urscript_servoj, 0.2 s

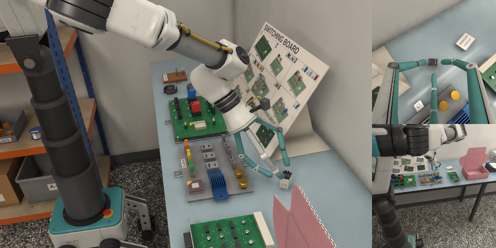R joints 81 51 -117 81 -138 50 37, 646 -442 32, 49 -36 -79, -83 -47 -30, 44, tips 0 -29 199, 25 15 200, -24 14 200. Torso joints 487. Base. Camera 388 -1090 616, 5 84 -53, 99 -12 -9
servoj([1.4125, 0.8877, -2.0399, 1.4083, -2.4142, 0.8772, 0.6472])
rq_move(191)
set_thumb([0.000, -0.029, 0.199])
set_index([0.025, 0.015, 0.200])
set_middle([-0.024, 0.014, 0.200])
set_torso([0.487])
set_base([0.000, 0.000, 0.0000])

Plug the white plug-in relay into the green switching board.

servoj([1.4047, 0.8799, -2.0385, 1.3915, -2.4132, 0.8680, 0.6449])
set_index([0.025, 0.014, 0.200])
set_middle([-0.024, 0.014, 0.199])
